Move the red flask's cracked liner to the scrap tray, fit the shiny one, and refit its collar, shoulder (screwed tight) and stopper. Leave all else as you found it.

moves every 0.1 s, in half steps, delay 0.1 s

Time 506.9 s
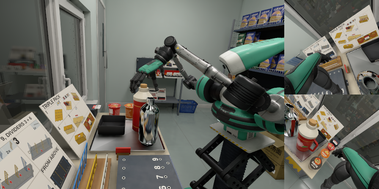C516 R530551548501600500406501467096t515488623i521606624m504606625r487607622l472604602e604563581 L504543425500600500594500533096t515512623i521394624m504394625r487393622l472396602e585530380

hold
R502492501e490504498 L502492501e496506505
R504478502e478502494 L504474502499500502500e491510514
R504460502499500502500e470490493 L504456502e491506524
R503448499e467478491 L503446499e493496530
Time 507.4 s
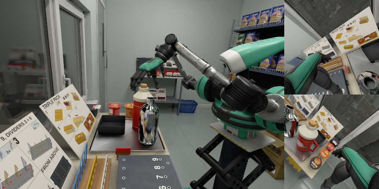C516 R530547549500600500406500467096t515488623i521606624m504606625r487607622l472604602e602563580 L505539425499600500594501533096t515512623i521394624m504394625r487393622l472396602e584531381

R503454499e473474492 L503454499e496492529
R498462499e483472494 L498462499e500488524
R498470499e487478494 L496474498e499492522
R496476498501500498500e485484491 L496480498e498498523
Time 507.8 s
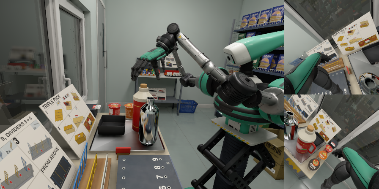C516 R530538549500600500406500467096t515488623i521606624m504606625r487607622l472604602e596558579 L505530425499600500594501533096t515512623i521394624m504394625r487393622l472396602e583529387

Re485496489 L496490498501500498500e497506521
L498500499e499510513
hold
R498498499
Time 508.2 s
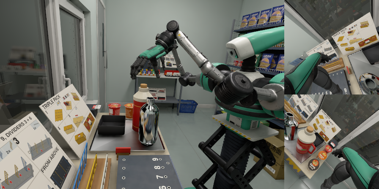C516 R530536548501600500406501467096t515488623i521606624m504606625r487607622l472604602e594556577 L505529425500600500594500533096t515512623i521394624m504394625r487393622l472396602e583530391

hold
hold
B500496499
B501489497
